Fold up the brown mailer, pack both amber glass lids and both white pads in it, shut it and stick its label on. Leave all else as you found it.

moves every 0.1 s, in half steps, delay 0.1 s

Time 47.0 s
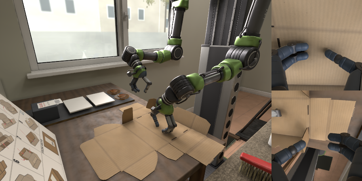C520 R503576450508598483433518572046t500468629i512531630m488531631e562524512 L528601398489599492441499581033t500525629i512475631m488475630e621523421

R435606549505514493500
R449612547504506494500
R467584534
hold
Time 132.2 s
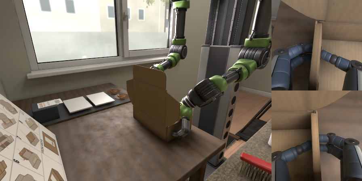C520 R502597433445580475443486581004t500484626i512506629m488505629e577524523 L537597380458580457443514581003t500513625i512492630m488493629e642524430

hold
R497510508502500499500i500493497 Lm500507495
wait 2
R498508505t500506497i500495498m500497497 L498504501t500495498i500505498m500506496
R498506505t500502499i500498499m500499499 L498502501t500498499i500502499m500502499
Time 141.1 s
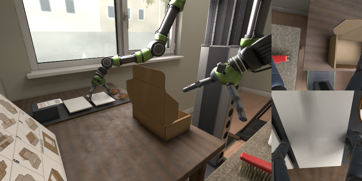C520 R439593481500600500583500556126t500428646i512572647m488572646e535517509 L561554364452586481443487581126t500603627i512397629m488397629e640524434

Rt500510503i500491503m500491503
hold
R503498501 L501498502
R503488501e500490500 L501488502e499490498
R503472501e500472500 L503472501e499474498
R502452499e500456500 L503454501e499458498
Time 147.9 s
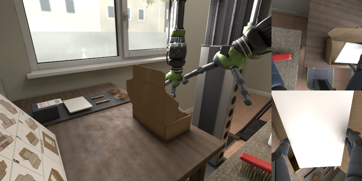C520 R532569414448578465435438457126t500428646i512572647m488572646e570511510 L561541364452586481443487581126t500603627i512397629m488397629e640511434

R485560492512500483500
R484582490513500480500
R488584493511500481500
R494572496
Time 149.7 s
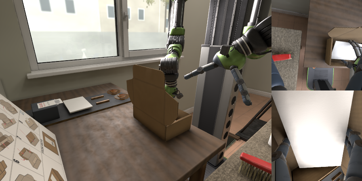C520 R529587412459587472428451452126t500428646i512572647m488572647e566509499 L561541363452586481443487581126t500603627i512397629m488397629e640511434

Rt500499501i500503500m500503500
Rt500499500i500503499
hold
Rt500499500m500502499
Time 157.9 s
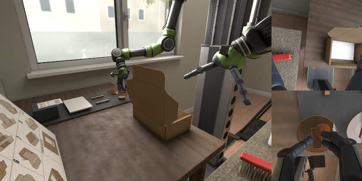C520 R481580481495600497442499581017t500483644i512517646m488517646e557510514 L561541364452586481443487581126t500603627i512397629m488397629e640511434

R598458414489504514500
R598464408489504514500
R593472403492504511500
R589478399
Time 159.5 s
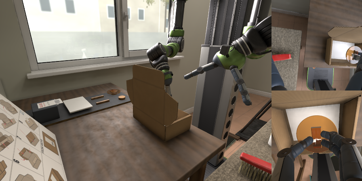C520 R533573412491599494445499583017t500483644i512517646m488516646e567511507 L561541364452586481443487581126t500603627i512397629m488397629e640511434

R540514427
hold
hold
R504498498
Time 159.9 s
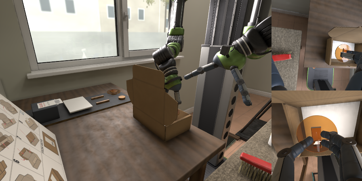C520 R538575403493600496445499583017t500483644i512517646m488516646e565509499 L561541363452586481443486581126t500603627i512397629m488397629e640511434

hold
hold
R498524501501500497500
R498550501504500494500
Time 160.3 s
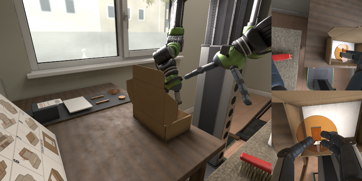C520 R538575402494600496445500583017t500483644i512517646m488516646e564509499 L561541364452586481443487581126t500603627i512397629m488397629e640511434

R498570501505500491500
R500576500505500491500
R499568503504502494500
R499556503503502496500
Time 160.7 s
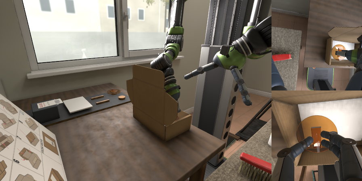C520 R538587402499600499445500583017t500483644i512517646m488516646e562508494 L561541363452586481443487581126t500603627i512397629m488397629e640511434

R499544503
R501532502
hold
R501508502
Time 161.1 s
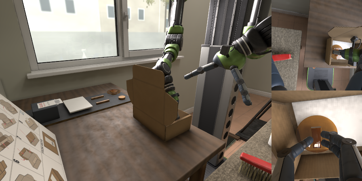C520 R537593402499600500445500584017t500483644i512517646m488516646e561507491 L561541363452586481443487581126t500603627i512397629m488397629e640511434

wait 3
Rt500508497i500492497m500492497
Rt500503499i500497499m500497499
Rt500499500i500501500m500501500
Rt500498500i500502500m500502500
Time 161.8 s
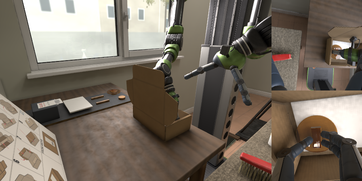C520 R537594402499600500445500584019t500482644i512518646m488517646e561507491 L561541363452586481443486581126t500603627i512397629m488397629e640511434

Ri500502500m500502500
hold
R500498504m500501500
R497486508t500498500i500501500m500502500
R494472516t500498501
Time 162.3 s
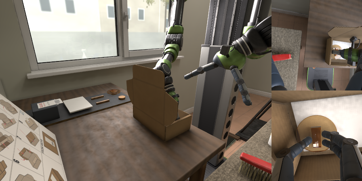C520 R537593403499600500445500584023t500480644i512520646m488520646e561507492 L561541363452586481443486581126t500603627i512397629m488397629e640511434

R488454530498500501500t500498501i500501500
R481440547495500504500
R474424561493500512500
R469418573489500519500t500499500
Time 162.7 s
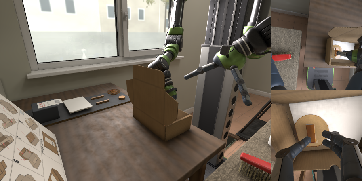C520 R534585408497600498445500584026t500478645i512521646m488521646e564509500 L561541363452586481443486581126t500603627i512397629m488397629e640511434

R457430590489500519500
R444452605492500515500
R434472615
R429486619496500506500
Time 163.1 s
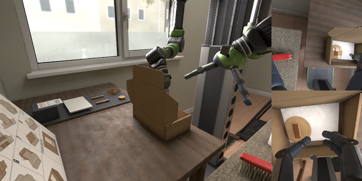C520 R526576423488599492445500584027t500477645i512521646m488521646e570511514 L561541364452586481443486581126t500603627i512397629m488397629e640511434

R427494620
R428496622
R428496622499500503500
R428498622
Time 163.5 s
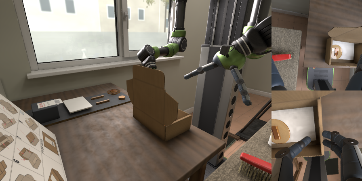C520 R514575442487599490445501584027t500477645i512521646m488521646e575511520 L561541364452586481443486581126t500603627i512397629m488397629e640511434

R425498621
R425498621502500504500
R423500620
R421502616504500503500
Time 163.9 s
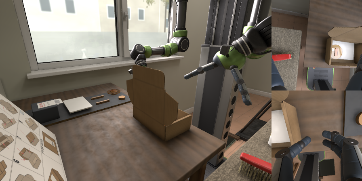C520 R502574461486598490445501583027t500477645i512521646m488521646e577511519 L561541364452586481443486581126t500603627i512397629m488397629e640511434

R416504615505500502500
R412506612506498504500
R409508609508498503500
R407510605508498503500
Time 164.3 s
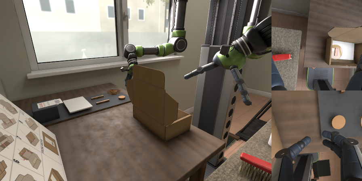C520 R488575479485598492444498583027t500477645i512521646m488521646e571511517 L561541364452586481443487581126t500603627i512397629m488397629e640511434

R407512605510498502500
R404512605
R406512604508500503500
R407510605510500502500
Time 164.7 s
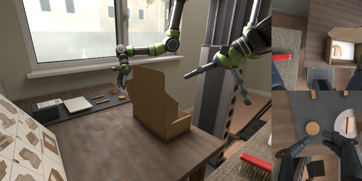C520 R473578496484599495444495582027t500477645i512521646m488521646e557510516 L561541364452586481443487581126t500603627i512397629m488397629e640511434

R407510605511498504500
R413508600
R438506573
hold
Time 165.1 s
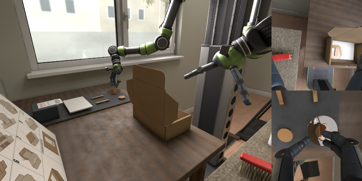C520 R458579511483598499443491582027t500477645i512521646m488521646e543507519 L561541364452586481443487581126t500603627i512397629m488397629e640511434

R488500517503500501500
hold
hold
hold
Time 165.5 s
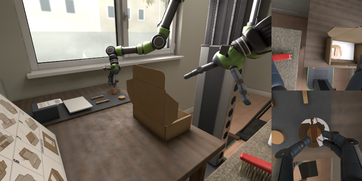C520 R457580513482598500443490582027t500477645i512521646m488521646e541506520 L561541364452586481443487581126t500603627i512397629m488397629e640511434

R502498499
hold
R502498499
R504498498
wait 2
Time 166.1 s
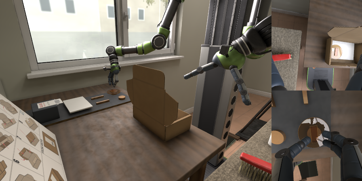C520 R457580513482598500443490582027t500477645i512521646m488521646e541506520 L561541364452586481443487581126t500603627i512397629m488397629e640511434

hold
R502498499
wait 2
R502516499501498493500t500496500i500505500m500505500
R504534498499494485500
R504544498499494480500
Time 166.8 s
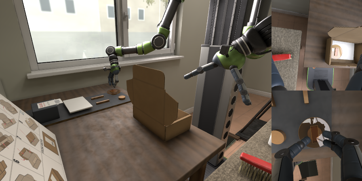C520 R457582513485599500442491581033t500475645i512524646m488524646e539505520 L561541364452586481443487581126t500603627i512397629m488397629e640511434

R504546498500494478500
R502540499499496480500
R502532499500498482500
hold
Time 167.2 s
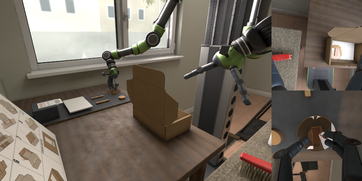C520 R457589512497600500439498579035t500473645i512526646m488526646e528500520 L561541364452586481443487581126t500603627i512397629m488397629e640511434

R504508500
hold
hold
Rm500500501
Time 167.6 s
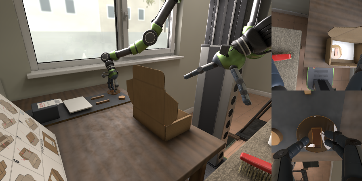C520 R457590512499600500439500579035t500474645i512526646m488525646e526499521 L561541364452586481443487581126t500603627i512397629m488397629e640511434

Rt500499501
Rt500503501i500497501m500497501
Rt500504500i500496500m500495500
Rt500505500i500495500
Rt500506500i500495500m500495500
Ri500495500m500495500
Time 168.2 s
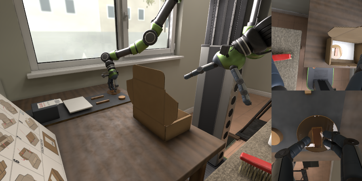C520 R457590512500600500439500579026t500478646i512521647m488521647e526499521 L561541364452586481443487581126t500603627i512397629m488397629e640511434

Rt500505500i500495500m500495500
Rt500505500i500501500m500495500
Rt500505500i500501500m500501500
Rt500503499i500497499m500498499
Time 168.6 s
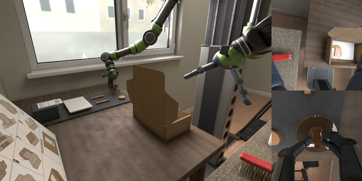C520 R457590512500600500439500579020t500482646i512520647m488518647e526499521 L561541364452586481443487581126t500603627i512397629m488397629e640511434

Rt500508497i500491498m500492498
Rt500512494i500487496m500487495
Rt500513494i500487496m500487495
Rt500514494m500487495
Rm500488496
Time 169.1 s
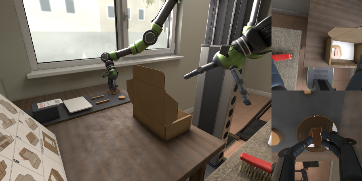C520 R457590512499600500439500579017t500484645i512518646m488517646e526499521 L561541364452586481443487581126t500603627i512397629m488397629e640511434

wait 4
R504474498
R510450493
R530436470499502503500
R556442442495502504500
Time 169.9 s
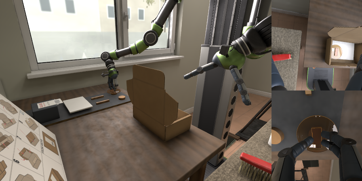C520 R458586512499600500439500579017t500484645i512518646m488517646e530502520 L561541364452586481443487581126t500603627i512397629m488397629e640511434

R580456419495504507500
R591466404493504508500
R595472398494504510500
R595476398493504508500
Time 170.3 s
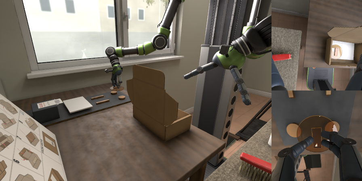C520 R469579499495600497441499581017t500484645i512518646m488517646e549508516 L561541364452586481443487581126t500603627i512397629m488397629e640511434

R595478398493504508500
R597478397493504508500
R597478397491504509500
R597478397491504509500
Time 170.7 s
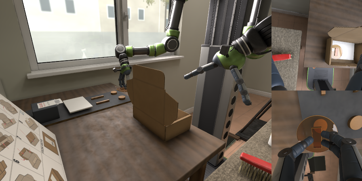C520 R484576482491599495443499582017t500484645i512518646m488517646e566511516 L561541364452586481443487581126t500603627i512397629m488397629e640511434

R594480396493504508500
R591484394
R584488390496502502500
R580492385499502498500
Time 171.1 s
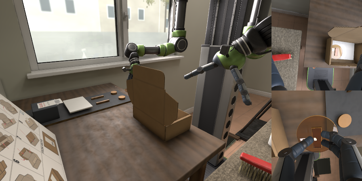C520 R499573465486599492444499583017t500484645i512518646m488517646e576511519 L561541364452586481443487581126t500603627i512397629m488397629e640511434

R576496383
R575498381500500496500
R575498379502500495500
R573500380501500493500
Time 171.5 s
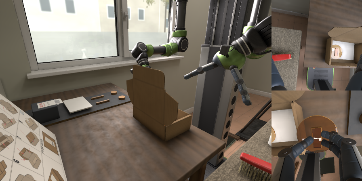C520 R511572447488599493445499584017t500484645i512518646m488517646e575511519 L561541364452586481443487581126t500603627i512397629m488397629e640511434

R567508381503500492500
R558516391504500489500
R540514423
R521508456502500495500
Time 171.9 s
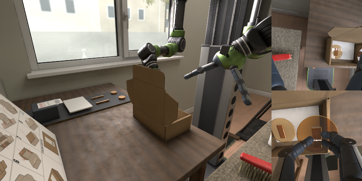C520 R522574428492600496445499584017t500484645i512518646m488517646e569511513 L561541364452586481443487581126t500603627i512397629m488397629e640511434

hold
hold
hold
hold
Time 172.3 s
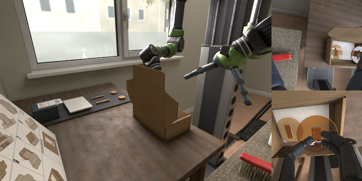C520 R523575425494600496445500584017t500484645i512518646m488517646e568511511 L561541364452586481443487581126t500603627i512397629m488397629e640511434

hold
hold
R499498503
hold
R500498504
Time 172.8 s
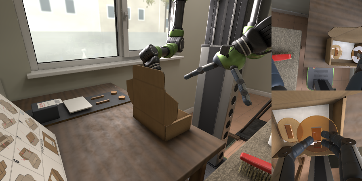C520 R523575425494600496445500584017t500484645i512518646m488517646e568511511 L561541363452586481443487581126t500603627i512397629m488397629e640511434

hold
hold
hold
R500524500501500497500
R500550500504500494500t500513495i500488496
